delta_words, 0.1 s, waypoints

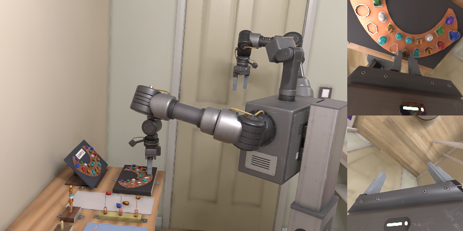R 388 285 1952, 0 100 0, -62 0 -78, 110. L -66 623 1498, 0 100 0, -9 0 100, 17. Base. Camera 670, 2 23 97, 100 -7 0

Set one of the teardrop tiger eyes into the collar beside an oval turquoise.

R right 0 L down 4 close 17 B500500500
